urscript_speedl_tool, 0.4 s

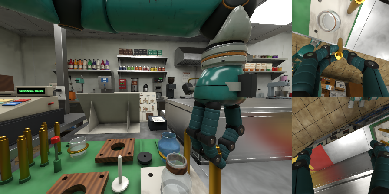R 391 -78 58, 0 100 0, -95 0 33, 126, tips 0 -75 146, 12 74 147, -12 74 147. L 125 110 164, -1 100 -1, 95 1 32, 5, tips 0 12 143, 12 -12 146, -12 -10 145. Base. Head 19 4. Camera 281, 0 7 100, 100 0 0

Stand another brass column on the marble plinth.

speedl(in_tool([0.000, 0.000, 0.000, 0.00, 0.00, 0.00]), a=5) # right
rq_move(0) # right
set_thumb([0.000, 0.000, 0.000]) # right
set_index([0.000, 0.000, 0.000]) # right
set_middle([0.000, 0.000, 0.000]) # right
speedl(in_tool([0.001, 0.000, 0.025, 0.00, 0.00, 0.00]), a=5) # left
rq_move(255) # left
set_thumb([0.000, 0.000, 0.000]) # left
set_index([0.000, 0.000, 0.000]) # left
set_middle([0.000, 0.000, 0.000]) # left
set_base([0.000, 0.000, 0.000])
set_head([0.00, 0.00])
